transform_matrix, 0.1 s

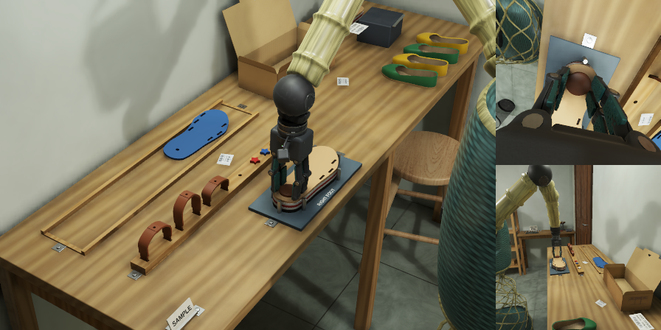R 554 -86 64, 1 0 -100, 99 -13 1, 41. Base. Camera 41 1175 1080, 36 -73 -58, -90 -44 0
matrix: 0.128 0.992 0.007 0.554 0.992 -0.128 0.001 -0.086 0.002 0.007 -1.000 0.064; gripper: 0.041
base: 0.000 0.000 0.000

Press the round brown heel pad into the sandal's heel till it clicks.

matrix: 0.129 0.992 0.004 0.554 0.992 -0.129 0.002 -0.086 0.003 0.004 -1.000 0.048; gripper: 0.031
